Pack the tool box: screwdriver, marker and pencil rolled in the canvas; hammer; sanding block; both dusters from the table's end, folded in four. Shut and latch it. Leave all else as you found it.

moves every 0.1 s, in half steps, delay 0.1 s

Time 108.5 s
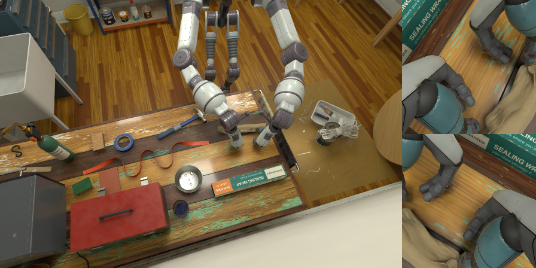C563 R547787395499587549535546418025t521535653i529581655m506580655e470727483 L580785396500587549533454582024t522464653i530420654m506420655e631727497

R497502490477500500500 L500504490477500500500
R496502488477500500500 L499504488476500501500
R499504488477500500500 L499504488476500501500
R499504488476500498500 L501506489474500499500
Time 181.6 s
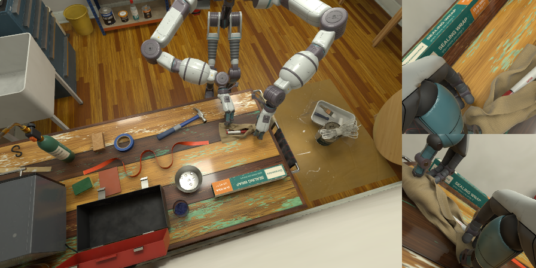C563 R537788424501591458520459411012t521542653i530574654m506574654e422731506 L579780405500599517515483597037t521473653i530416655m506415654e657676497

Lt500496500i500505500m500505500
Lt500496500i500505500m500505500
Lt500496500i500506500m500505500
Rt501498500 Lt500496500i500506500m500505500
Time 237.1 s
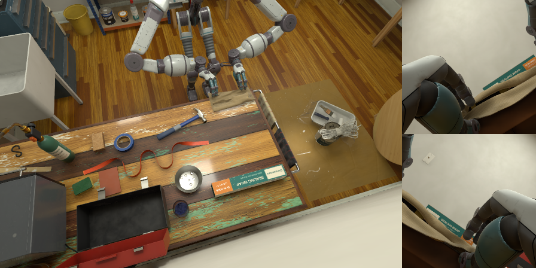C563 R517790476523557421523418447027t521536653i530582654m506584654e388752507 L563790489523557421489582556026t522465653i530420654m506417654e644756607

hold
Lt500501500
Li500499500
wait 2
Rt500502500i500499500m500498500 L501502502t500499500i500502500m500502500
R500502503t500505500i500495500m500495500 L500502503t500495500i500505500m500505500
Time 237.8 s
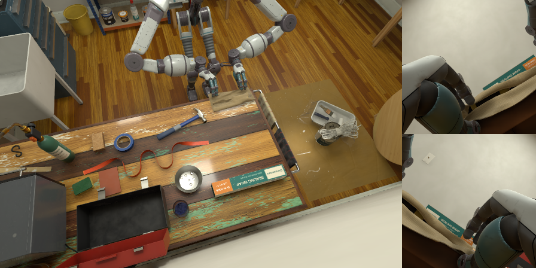C563 R517790476523557421523418447030t521533653i530583655m506583655e388752507 L563790489523557421489582556030t521467653i530417655m506417655e644756607

Rt501509498i500495499m500497499 L500504503t501492499i500505499m500503499
R498502504t500501500i500499500m500499500 L500504503t500499500i500501500m500501500
R498504504t500502500i500498500m500497500 L500504503t500499500i500502500m500503500
R498504504t499501501i500497501m500496501 L499504506t499498500i500503500m500504500
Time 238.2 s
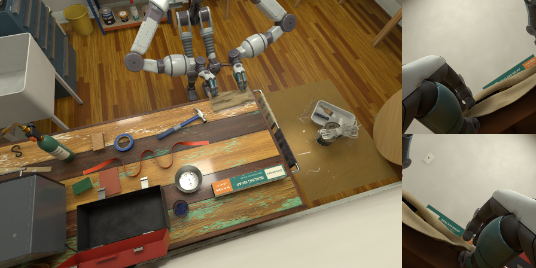C563 R516790476523557421523418447020t522539653i530579654m506580654e388753507 L563790490523557421489582556021t522462653i530421654m506420654e644756608

R498504504t500503500i500496500m500495500 L499504506i500505500m500505500
R498504504t500504500i500495500m500495500 L498504504t500496500i500504500m500505500
R498506504t500504500i500494500m500494500 L500504503i500504500m500505500
Rt500504500i500495500m500495500 L500504503t500497500i500505500m500505500
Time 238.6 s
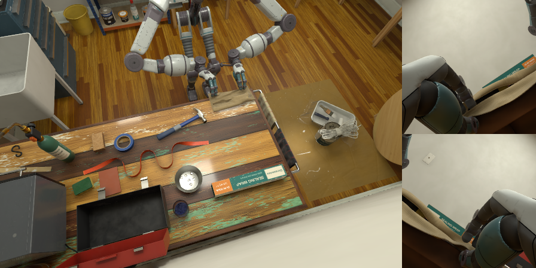C563 R516791477523557421523418447011t522542653i530574655m506574655e388753508 L562791491523557421489582556012t521459653i530426654m506426655e644756609

R500502503t500504500i500494500m500494500 Lt500497500m500505500
Rt500504500i500494500m500494500 Lt500496500i500505500m500505500
Rt500504500i500494500m500494500 Li500505500m500505500
Rt499504500i500493499m500494499 Lt500496500i500505500m500505500
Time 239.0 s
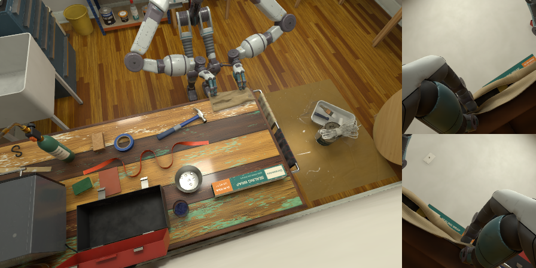C563 R516792478523557421523418447000t522547653i530567655m506566655e388754508 L563792491523557421489582556003t522455653i530431655m506433655e644756609

Rt499505500 Lt500496500i500506500m500506500
Rt500506500m500497500 Lt500496500i500506499
Rt501510497i499492497m500497499 Lt500495500
Rt503523491i498483493m500492496 Lt500497499
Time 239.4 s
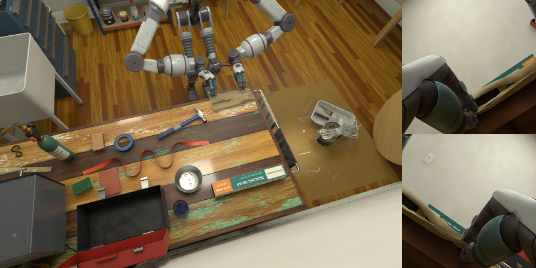C563 R516792478523557421523418447000t521547655i530565656m506563655e388754508 L563792491523557421489582556000t521454654i530437655m506438655e644756609

Rt504535484i498475489m501487493 Lt502483494i499511496m500505497
Rt505538482i499473487m501487493 Lt503470488i499519492m501510495
Lt505461483i498524488m501512493
Lt505462483
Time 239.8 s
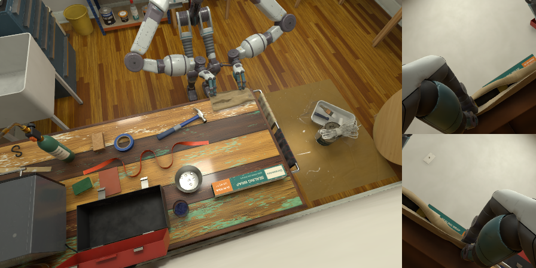C563 R516792478523557421523418447000t521549654i530563655m504559654e388754508 L562792491523557421489582556000t520454654i527438655m505441654e644756609

R501494494506500501500 L502492496506498501500
R501486492512500503500 L504480492511500501500i498526488e510482487
R501480489514500505500 L504472489514500505500m503508496e515474486
R501478489514500505500 L504472489515500506500
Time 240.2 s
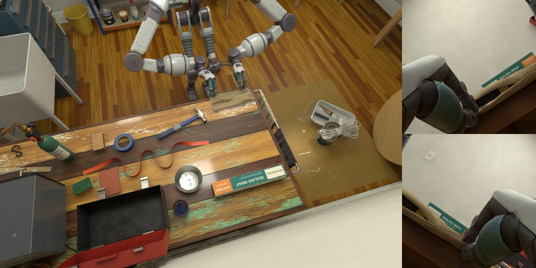C563 R516790477522562425524422443000t521549653i530564655m504559653e387751507 L563789490522562424488579560000t522452653i531438655m505443653e645753607

R503476485519500505500 L506470485519500505500
R505476481525500506500 L507468480525500506500m499509494
R507474477526500508500e503464475 L506466475526500508500
R507476477526500508500e507462472 L506468475526500508500
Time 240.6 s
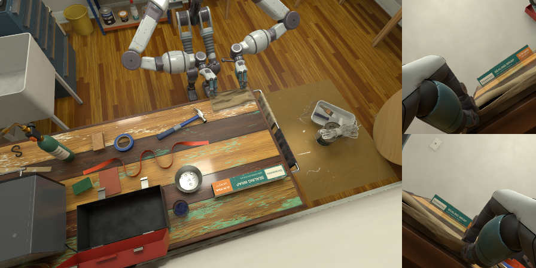C563 R517785473519574435527433432000t521549653i530564655m504559653e386745503 L564783487519574435484567572000t523452654i530438655m506444653e648748602

R505482484519500505500 L505478484519500505500
R501492494 Lm502505497
L500496500501500502500
R500498500
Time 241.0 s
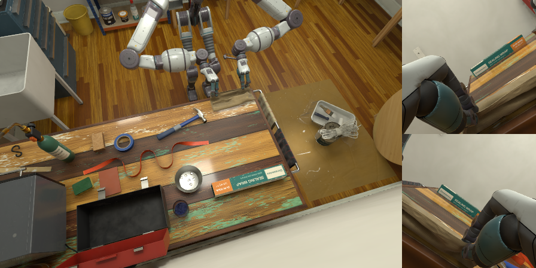C563 R518783471517581444530441425000t521550653i530564655m504559653e387741501 L565780484517581444482559579000t523452654i530438655m506445652e649745599

L500500500
hold
hold
hold
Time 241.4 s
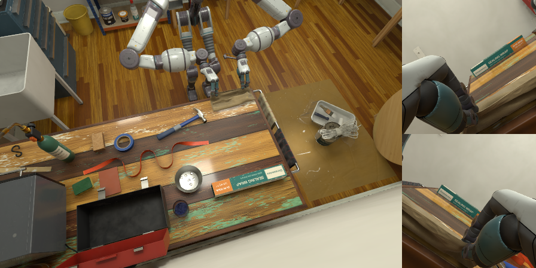C563 R518783471517581444530441425000t521550653i530564655m504559653e387741501 L565780484516581444482559579000t523452654i530438655m507444652e649745599

hold
hold
hold
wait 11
R503496490511500504500 L503494490510500503500
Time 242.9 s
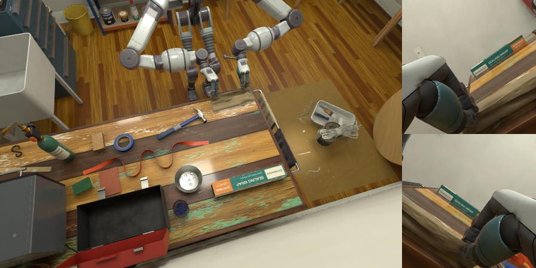C563 R518783471517581444530441425000t521550653i530564655m504559653e387741501 L565780484516581444482559579000t523452654i530438655m507444652e649745599

R505492481520500507500 L507490480520500507500e507474472
R508490474525500506500 L509488476525500506500e508468464
R508492474526500508500 L507490477525500506500
R506488475524500509500 L507488477526500508500
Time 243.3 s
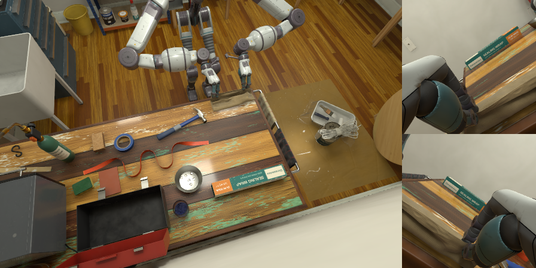C563 R519782467512590458532456416000t521550653i530564655m504559653e388736497 L566778480513590458480544587000t523452654i530438655m507444652e650740593

R506488478523500507500 L507486477524500509500
R507490477525500506500e510468480 L507488477523500507500
R508490474525502506500e514468479 L507490477525500506500
R508492474526500508500e515472481 L507494477526500508500
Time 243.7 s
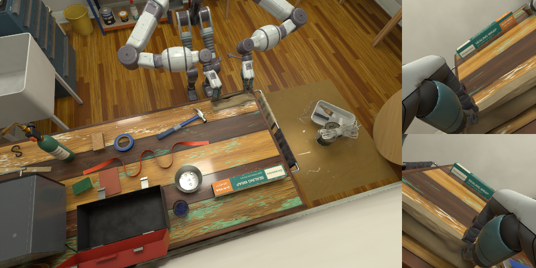C563 R520779462507597475534474410000t521550653i530564655m504559653e391730493 L567776476508597475478526594000t523452653i531438655m507444652e650735586

R507498477526500508500e518476481 L507498477527500509500
R506500475526500508500 L509500476526500508500
R506500475526500508500 L508500474526500508500
R508498474526500508500t505535484 L506502475526500508500
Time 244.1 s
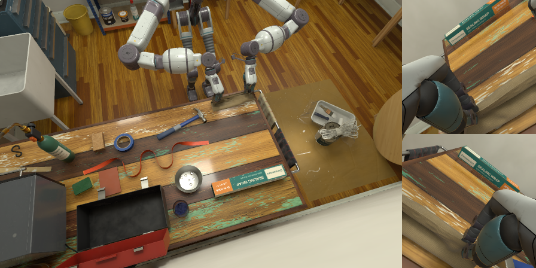C563 R522780458501600495535495406000t521550653i530564655m504559653e395725489 L568776472501600495477505597000t523452653i531438655m507444652e649731578

R508500474526500508500 L507502477526500508500e491482462
R508502474526500508500 L507504477526500508500
R508502474526500508500 L509502476526500508500
R508502474529500508500e532484483 L508504474527500509500
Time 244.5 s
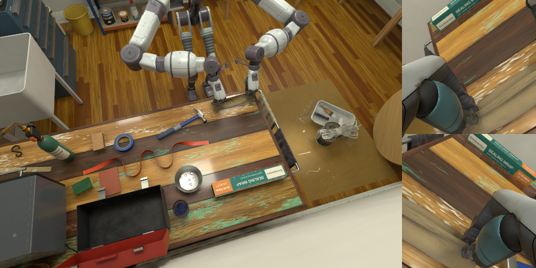C563 R523780453495599515535515408000t521550653i530564655m504559653e401723485 L570777467496599515477485596000t523452653i531438655m507444652e646728569

R507504472529500508500e535484483 L509508476530498510500
R509506473529500508500 L507510477529500508500
R508508474529502508500 L507512477529500508500
R507506472529500508500 L507510477529500508500
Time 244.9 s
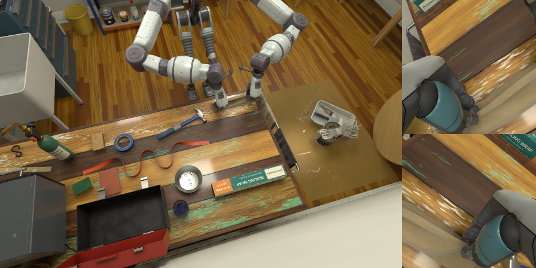C563 R525781448489592537533538414000t521551653i530565655m504559654e409721482 L571779463489592536479462590000t523451653i531438655m507444652e641727560

R507508472527500509500 L507508477527500509500
R507510477523500507500 L506510478523500507500
R507510482519500505500 L505512484519500505500
R504508482516500505500 L505512486518500504500
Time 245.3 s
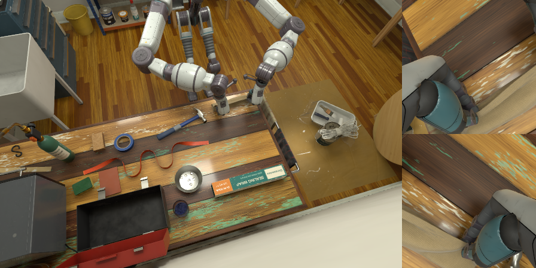C563 R526783444484583553531555422000t521551653i530565655m504559654e418721479 L572780459484583553482445581000t523451653i531438655m507444652e635728552

R504508482516500505500 L505510486516500505500
R505510481516500505500 L505510484516500505500
R505512484515500506500 L505510484515500503500
R504506489508500504500e521492494 L503508490510500503500
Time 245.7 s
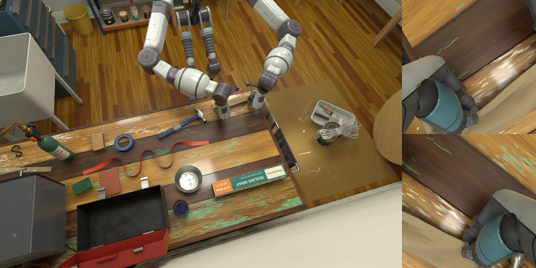C563 R527784441481575563528566430000t521551653i530565656m504559653e427722478 L573782457481575563484434573000t523451653i531438655m507444652e629728546

Ri498472487e506492495 L500502497503500500500
R498498501500500500500 L500498503e504492499
hold
R500500500
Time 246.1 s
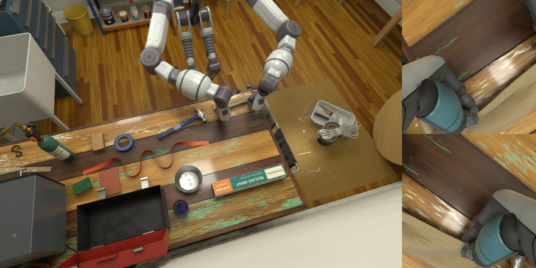C563 R527784440481574564528567431000t521551653i531565656m504558653e427721477 L573782456481574564484433573000t523451653i531438655m507444652e629727545

hold
hold
hold
hold
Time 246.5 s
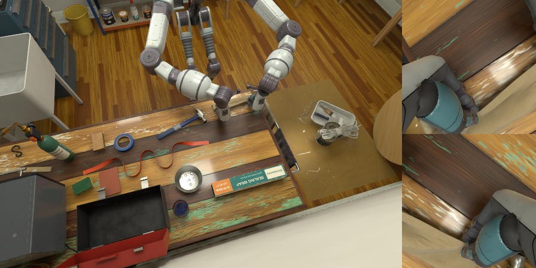C563 R527785440481574564528567431000t521551653i531565656m504558653e427721477 L573783456481574564484433573000t523451653i531438655m507444652e629727545

hold
hold
hold
hold
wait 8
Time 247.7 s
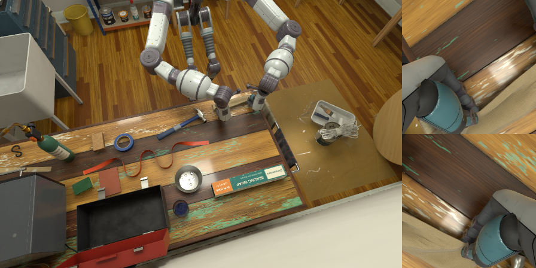C563 R527784440481574564528567431000t521551653i531565656m504558653e427721477 L573783456481574564484433573000t523451653i531438655m507444652e629727545

hold
hold
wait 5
Lt503465484
hold
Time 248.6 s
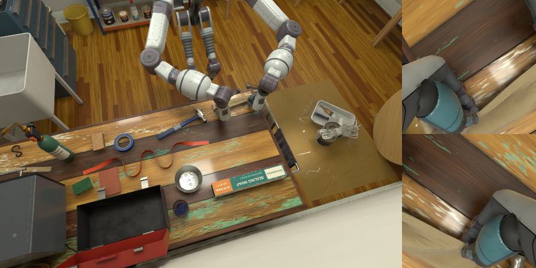C563 R527784440481574564528567431000t521551653i531565656m504558653e427721477 L573783456481574564484433573000t523451653i531437655m507444652e629727545

hold
hold
hold
hold
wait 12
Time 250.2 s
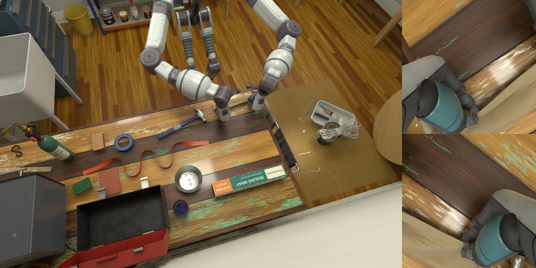C563 R527784440481574564528567431000t521551653i531565656m504558653e427721477 L573783456481574564484433573000t523451653i531438655m507444652e629727545

hold
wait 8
R501500494 L502502496
R503502490 L503502490503500500500
R503502490503500500500 L503504488
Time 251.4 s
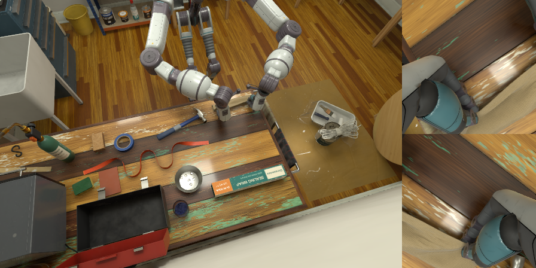C563 R527785439481574564528567431000t521551653i531565656m504558653e428721477 L573783456481574565484433572000t523451653i531438655m507444652e628727544

R503502490 L504504489
R503502488 L504504489
R503502490501500502500 L504502489501500502500
R503502490 L503502488
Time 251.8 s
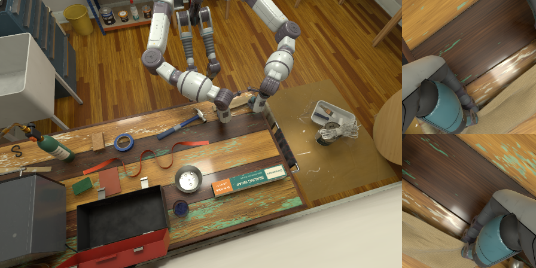C563 R528785437480573566527568432000t521551653i531565656m504558653e431721477 L574784453480573565484432571000t523451653i531437655m507444652e626727542

R503502488 L503504488503500500500
R504502489502500499500 L504504489
R503504490503500500500 L503504490
R501502494
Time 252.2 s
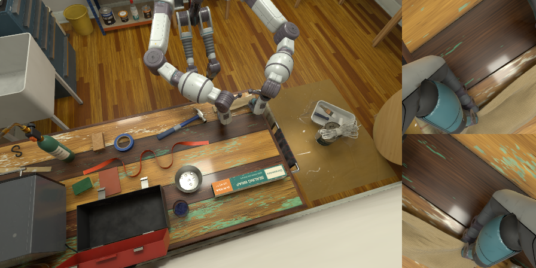C563 R528786435480572567527569433000t521551653i531565656m504558653e434721476 L575784451480572566484431570000t523451653i531437655m507444652e624727540

hold
hold
hold
L502500499
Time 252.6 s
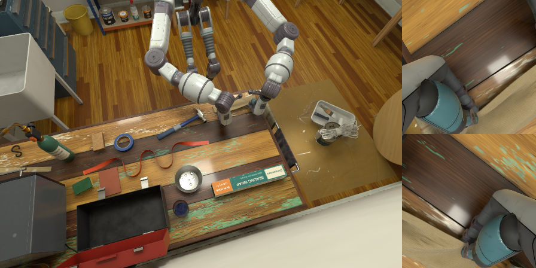C563 R528785435480572567527569433000t521551653i531565656m504558653e434721476 L575784451480572566484431571000t523451653i531437655m507444652e624727540

hold
hold
hold
hold
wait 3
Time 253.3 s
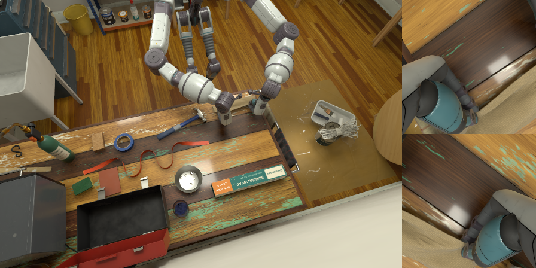C563 R528785435480572567527569433000t521551653i531565656m504558653e434721476 L575784450480572566484431571000t523451653i531438655m507444652e624727540

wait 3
Rt504531486i498476489m503493496 Lt503469486i498521490m500505497
R500498500t502514493i499492496m502502498 L500502500t501485494i499508496m500495500
Rt501495499i500506498m500514500 Lt499503499i500490500m500485501
Rt500487500i500514500m501515500 Lt499511500i500486500m500485501
Rt501485502i499512499m501516502 Lt499514501i499486499m500483502
